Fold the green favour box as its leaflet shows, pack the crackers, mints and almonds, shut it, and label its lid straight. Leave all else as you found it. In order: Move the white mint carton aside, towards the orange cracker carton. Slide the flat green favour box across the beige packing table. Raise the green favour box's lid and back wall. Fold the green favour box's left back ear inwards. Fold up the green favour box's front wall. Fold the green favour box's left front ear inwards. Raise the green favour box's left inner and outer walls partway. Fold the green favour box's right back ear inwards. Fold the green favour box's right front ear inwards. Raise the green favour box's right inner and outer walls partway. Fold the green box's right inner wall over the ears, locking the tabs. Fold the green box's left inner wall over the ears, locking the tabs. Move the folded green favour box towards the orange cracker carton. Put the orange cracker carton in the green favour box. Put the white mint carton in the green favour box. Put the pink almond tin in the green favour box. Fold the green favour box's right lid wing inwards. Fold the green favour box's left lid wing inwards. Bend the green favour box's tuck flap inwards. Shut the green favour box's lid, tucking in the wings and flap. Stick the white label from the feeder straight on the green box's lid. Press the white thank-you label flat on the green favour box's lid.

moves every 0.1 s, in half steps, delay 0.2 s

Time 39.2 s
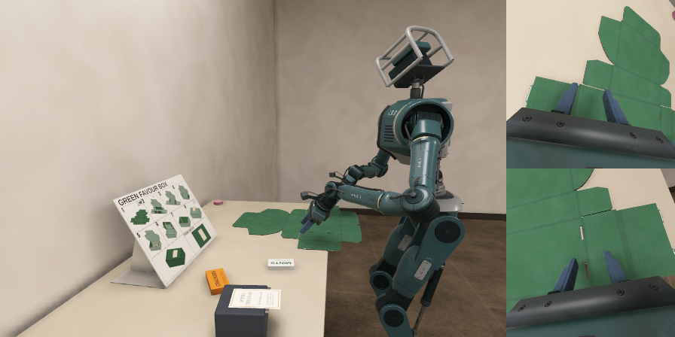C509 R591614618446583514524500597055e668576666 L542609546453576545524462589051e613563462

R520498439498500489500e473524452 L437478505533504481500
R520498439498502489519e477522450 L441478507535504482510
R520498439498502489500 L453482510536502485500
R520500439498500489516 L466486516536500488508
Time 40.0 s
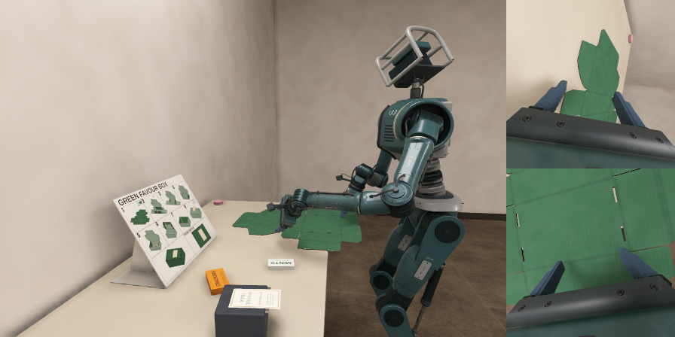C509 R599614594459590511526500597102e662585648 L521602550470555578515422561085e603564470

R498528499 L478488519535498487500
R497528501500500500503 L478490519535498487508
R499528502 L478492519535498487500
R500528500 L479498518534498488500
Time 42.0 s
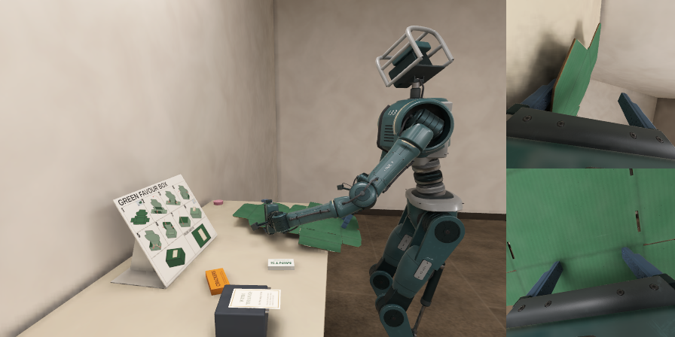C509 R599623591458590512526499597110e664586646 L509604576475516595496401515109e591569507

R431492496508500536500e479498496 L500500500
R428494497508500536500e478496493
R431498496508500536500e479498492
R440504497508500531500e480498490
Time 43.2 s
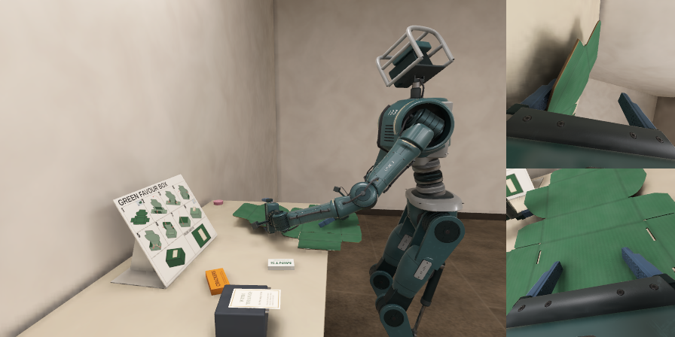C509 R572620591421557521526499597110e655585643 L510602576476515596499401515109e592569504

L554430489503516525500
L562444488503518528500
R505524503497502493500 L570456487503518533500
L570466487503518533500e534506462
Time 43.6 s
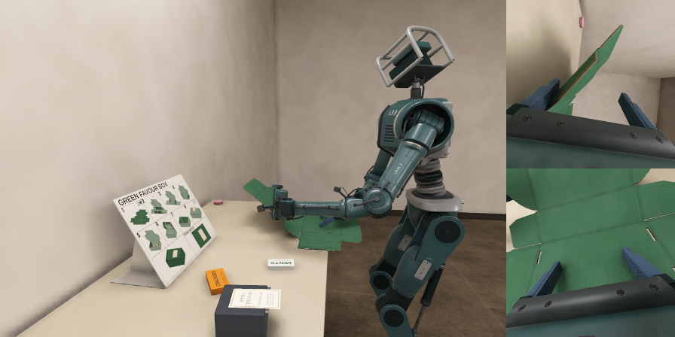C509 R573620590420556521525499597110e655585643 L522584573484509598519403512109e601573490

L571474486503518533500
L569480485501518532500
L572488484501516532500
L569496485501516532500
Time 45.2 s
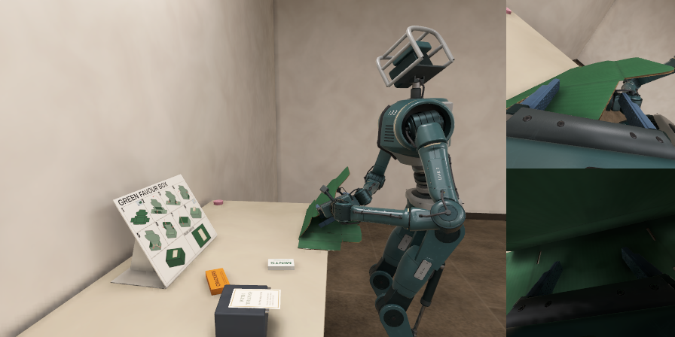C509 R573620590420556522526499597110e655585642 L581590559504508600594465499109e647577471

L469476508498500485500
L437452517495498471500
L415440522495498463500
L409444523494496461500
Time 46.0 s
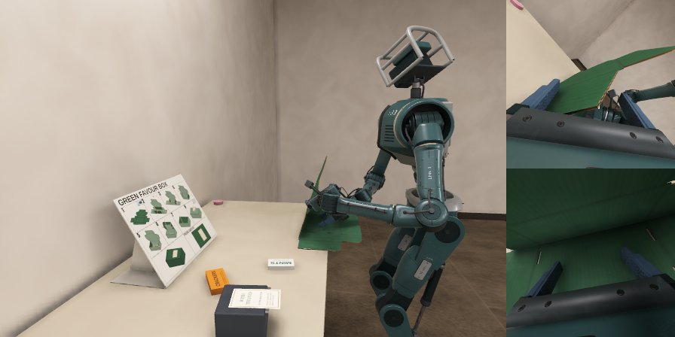C509 R573620590420556522526499597110e655585642 L564579564503511599582443504109e627576472

L408498465493490470500
R505518503496500491500 L417506433490490475500
R501496506495500482500 L422510415488490478500
R497474508491500473500 L427512418490490479485e460464481
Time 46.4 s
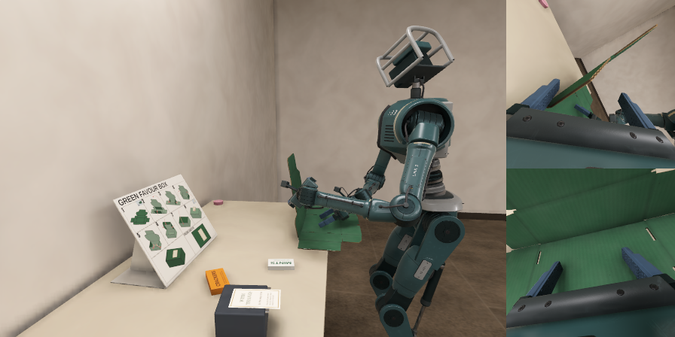C509 R573620591420556522526499597110e655585642 L542577562499516599563423513109e610571476

R491470511490502467500 L447526445487492480500
R491486511490502463500e468490501 L467538474481492481473
R492500512490500463500e468488498 L478546490480492480500
R492502512492500464500e471488498 L479546492480492480475
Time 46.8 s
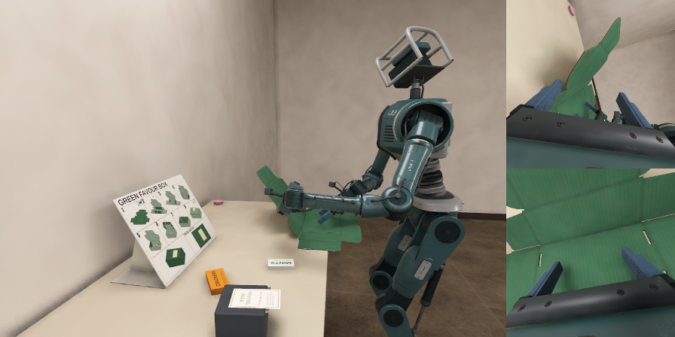C509 R572617592430569519526500596110e652584643 L529580548496524597551417522097e604566474

R492500512492500464500e468490494 L479548492480494480500
R494500510491500466500 L479546492480494480477
R494500510491500466500 L479546492480494480500
R494500513492500464500 L480546490478494479477
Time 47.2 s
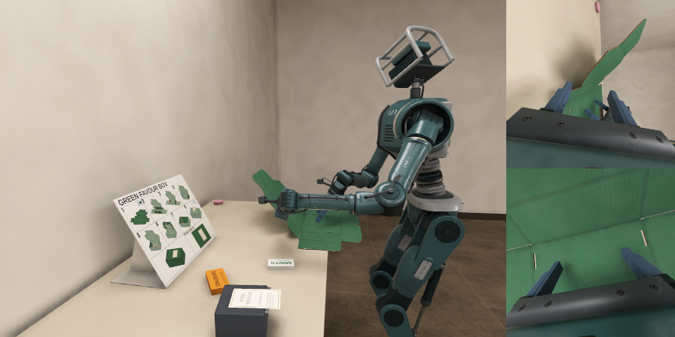C509 R570616594454588513526500596110e644582642 L524591546496540591535415539058e598563476

R496510510493500470500 L483548494480494480500
R496522507493500477500 L485550498480496483477
R498530503496500483500 L488554504481502485500
R496532502498500492500 L491554511481506488478
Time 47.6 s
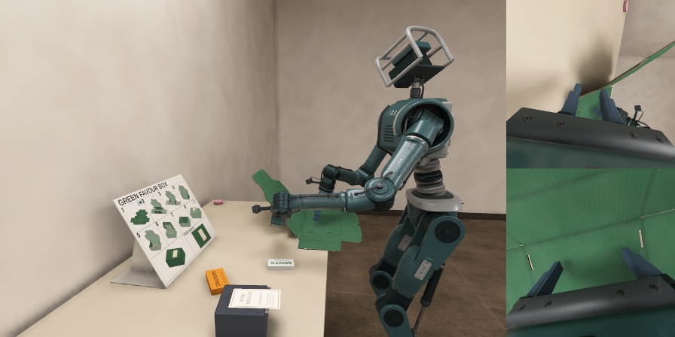C509 R570617596475597507526500597110e638580640 L520601544500554584521417553027e592560481

R499532502499500494500 L496558517480510490500
R499530502499500494500 L500556519483510494500
R499532502 L499538513489508495500
hold
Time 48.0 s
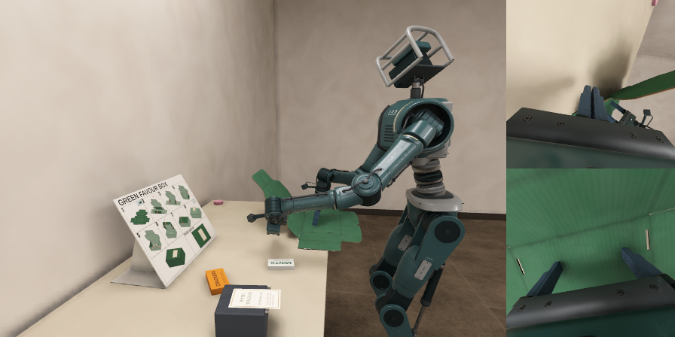C509 R569621596482598505526500597110e637579638 L519612547509564576517424562000e584558492

L496504500
hold
hold
hold
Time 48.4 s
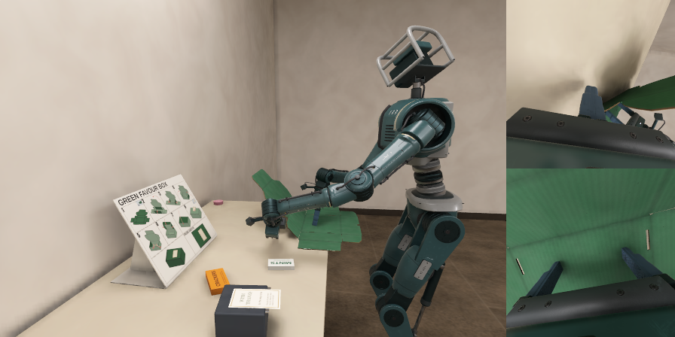C509 R569622596483598505526500597110e637579638 L519615548512567574518426564000e583557494

L496504500
L493506500
hold
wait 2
L519506526500498500500
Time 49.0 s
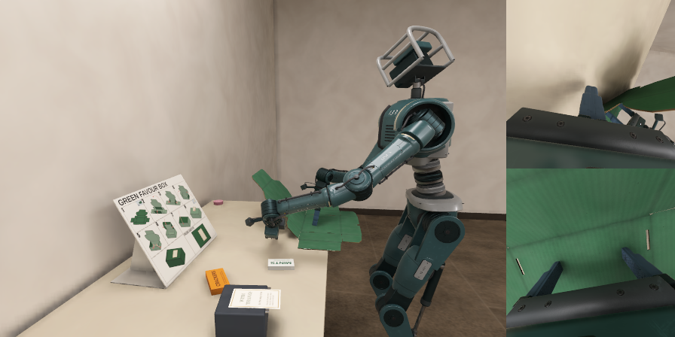C509 R569622596483598505526500597110e637579638 L519616548511567574518426564000e583557495

L543508548
L565496532499498502500
L574480500499496502500e563520412
L579474491497494505500e566508404
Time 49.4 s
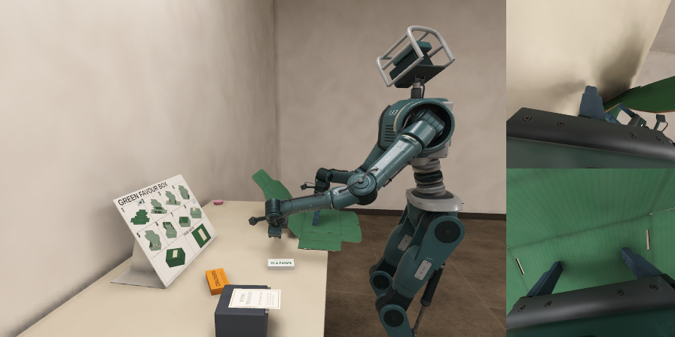C509 R569622596483598505526500597110e637579638 L525616554510567574518426565000e590563488

L581478507495494508500e562502418
L582486531494494510500
L578498557494492510500
L559512578495492508500
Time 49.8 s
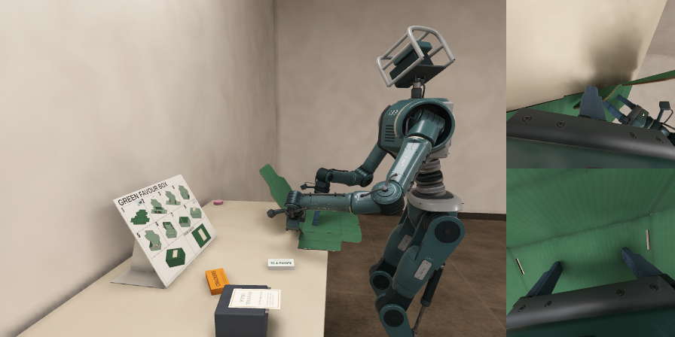C509 R569622596483598505526500597110e637579638 L539610552503569572518429568000e600563474

L536520592496492510500
L506522584502490511500
L490528567505492508500
L492510512502498501500
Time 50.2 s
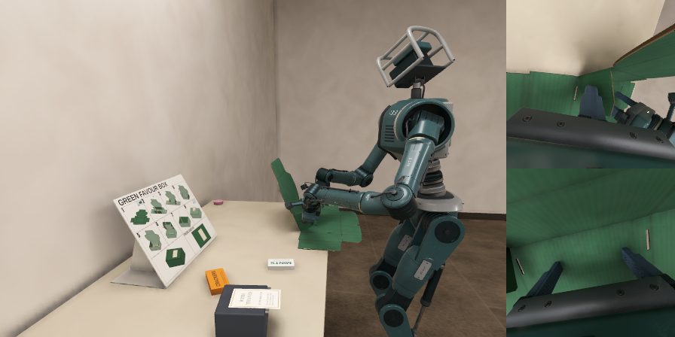C509 R569622596483598505526500597110e637580638 L552610568492572569519433572000e605568474

L502484449497506493500
L504478408499510490500
L502486400503512488500
L523498404510510488500
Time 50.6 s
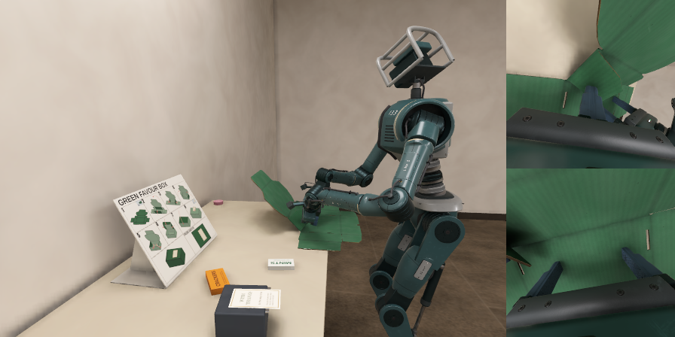C509 R569622596483598505526500597110e637579638 L552610566492571570519432571000e606565470

L547506411517506487500
L566510419521504490500
L573508426520504491500
L582508438521502492500
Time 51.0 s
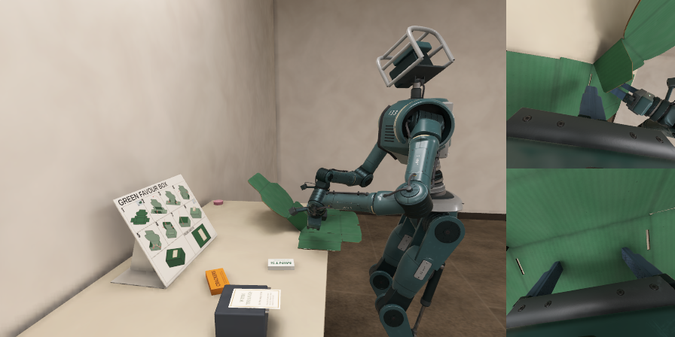C509 R569622596483598505526500597110e637579638 L558610547502565576517425564000e616559457

L587508449523500493500
L592508452523500493500
L590512455523500493500
L579532462525500494500
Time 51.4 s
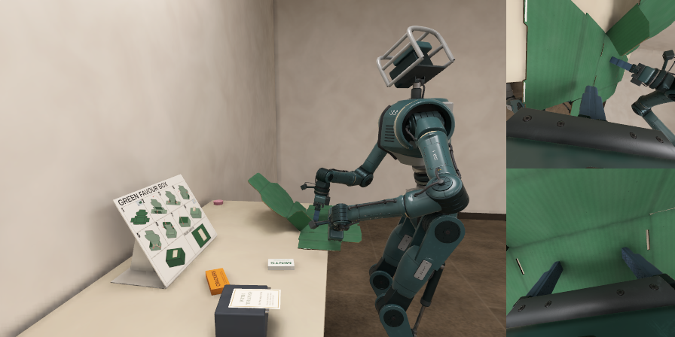C509 R569622596483598505526500597110e637579638 L574611535505554584514416553000e628554448

L566554471525498494500
L542576489523498493500
L527588510520498494500
L516564546520498494500
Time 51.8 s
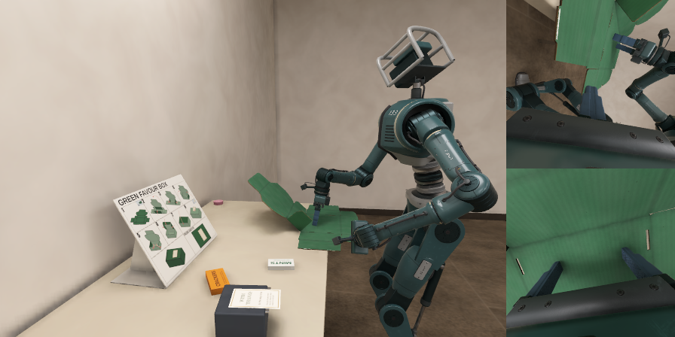C509 R569622596483598505526500597110e637579638 L592619526506536593510407535000e645558450

L515534573518498495500e503552552
L513514587517498496500e502542546
L513502587515498495500
L516478572512496496500
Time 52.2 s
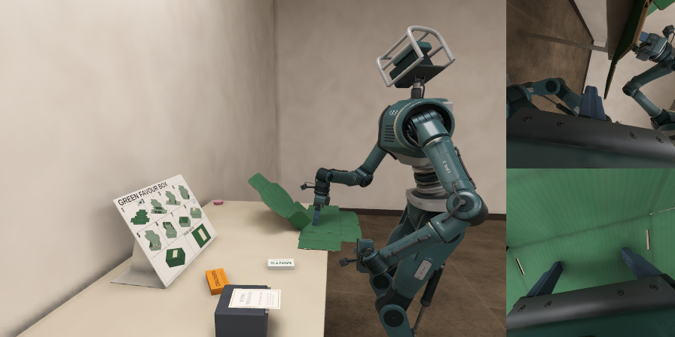C509 R569622596483598505526500597110e637579638 L596629534505523597506403523000e646568459

L515452550506492499500
L508438529491490504500
L495434516476488508500
L483436515469488511500
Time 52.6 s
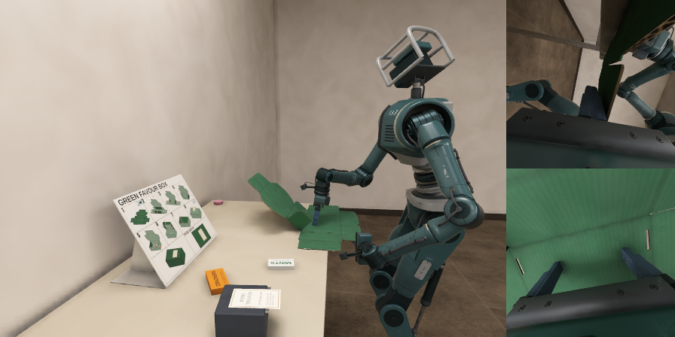C509 R569622596483598505526500597110e637579638 L600625549502514599504401514000e650572464

L474440522469492511500e451440443
L467448526469496511500e415440451
L458458525469498511500e387438461
L456472524470500510500e389452481
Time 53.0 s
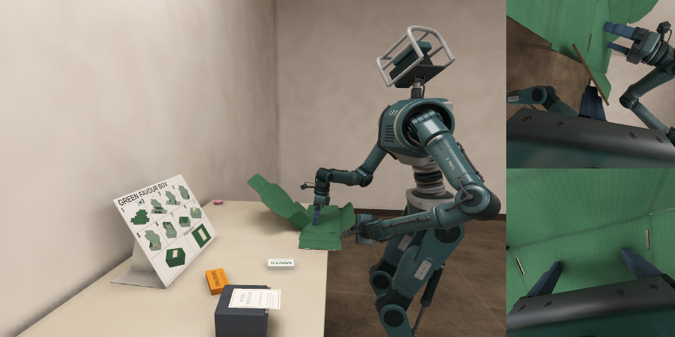C509 R569622596483598505525500597110e637579638 L597612552492538592509408539000e642557449

L457482520471502508500e419478501
L454492520471504505500e452512519
L448502519466504505500e463536536
L443510518462504504500
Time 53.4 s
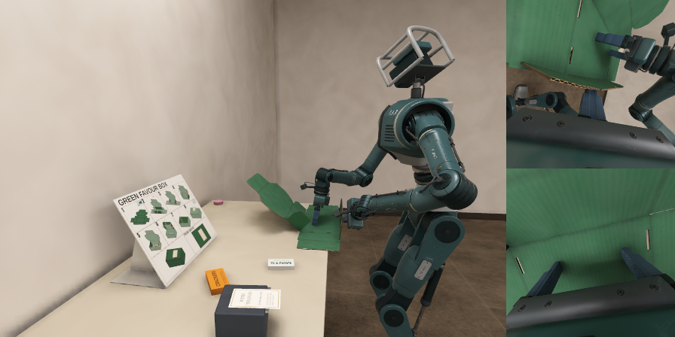C509 R568621596483598505526500597109e637579638 L590606557490556582515419557000e625552448

L443518516462504504500
L466516505463504505500
L511502486467500507500
L544498469470498510500
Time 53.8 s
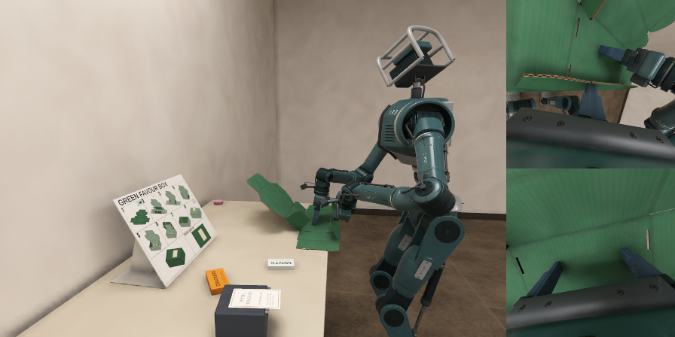C509 R568621596482598505526500597109e637579638 L580608561492575566520436575000e617560458

L556514457471496512500
L554532452473496513500
L549540453475496513500
L537534464482498510500
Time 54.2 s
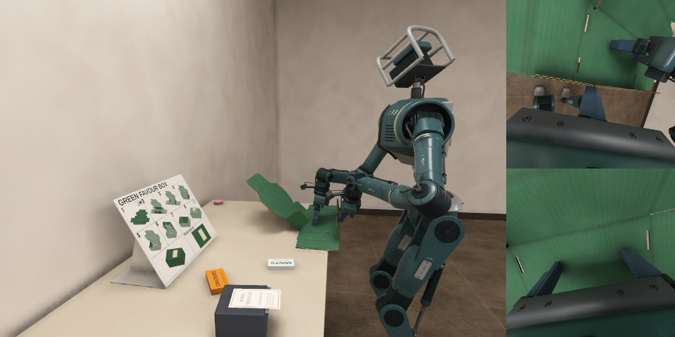C509 R568622596482598505526500597109e637579638 L590608555484586549523455586000e622560455

hold
L502506497
L498502499498500499500
L498502499
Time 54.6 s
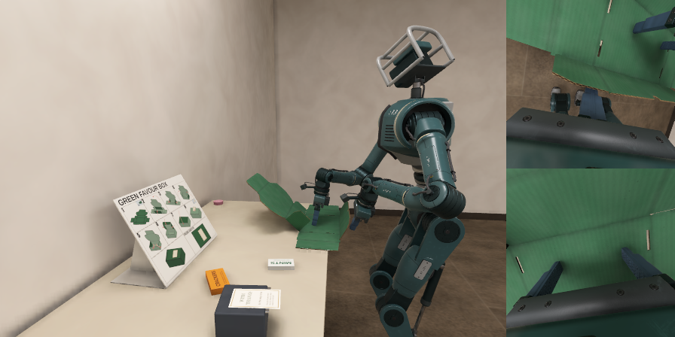C509 R568622596482598505526500597109e637579638 L596614549478589540525465591000e626560454

hold
L488514490506498502500
L474536469516498505500
L458534459519498503500
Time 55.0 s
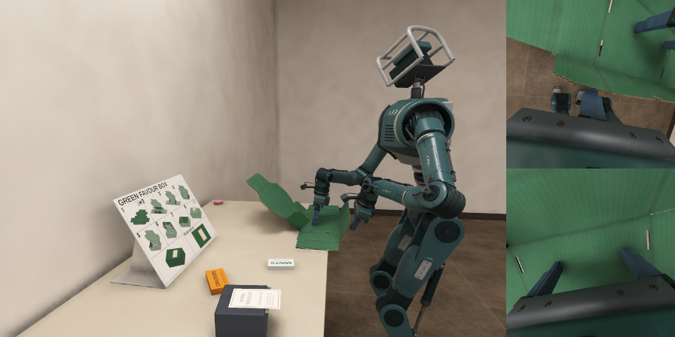C509 R568622596482598505526500597109e637579638 L596614548478589539525466591000e626560454

L442508468517500496500
L433484490510504488500
L434472515507508481500
L446468539509512475500
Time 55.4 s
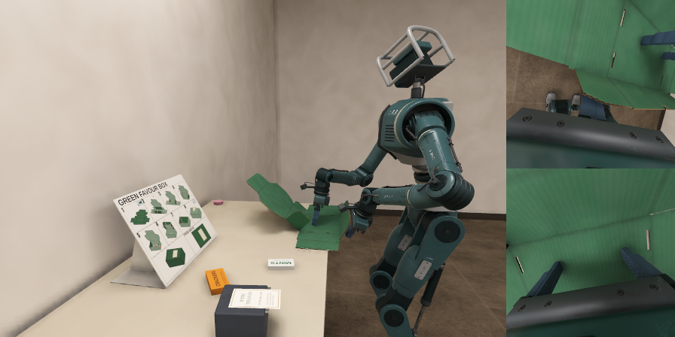C509 R568622596482598505526500597109e637579638 L587618542478584550524455586000e623549447

L461470561510514473500
L482478574512514474500
L506492580513514475500
L528506575515514476500
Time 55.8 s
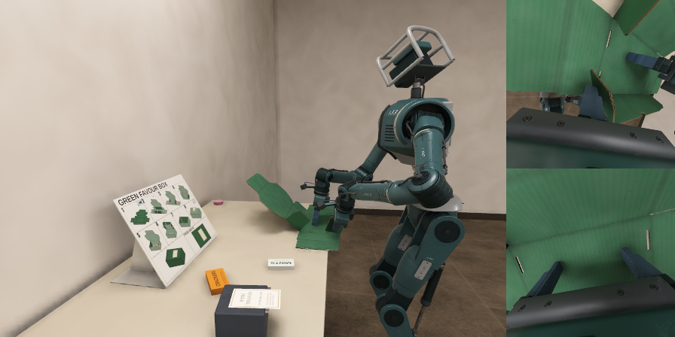C509 R568622596482598505526500597109e637579638 L577612551497583556523446581000e612554456

L544518561516512479500
L541520540512508484500
L521512518505504492500
hold
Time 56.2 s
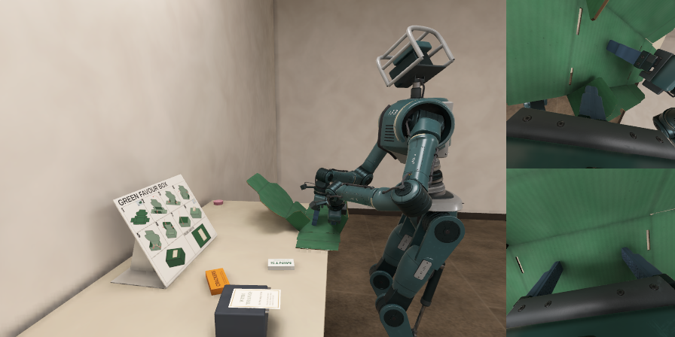C509 R568622596483598505526500597109e637579638 L584613565516575564521434573000e610562464

L500504500
hold
L484496485497498505500
L456484458489492514500
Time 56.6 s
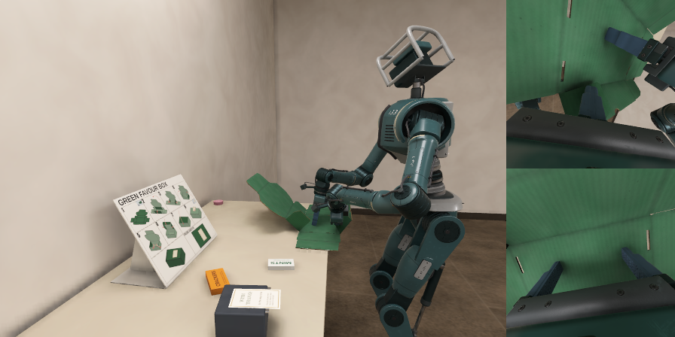C509 R568622596482598505526500597109e637579638 L586614566518574564520433572000e610563464

L444480429487486520500
L454486409490484522500
L466492398501484517500
L470494398516486512500
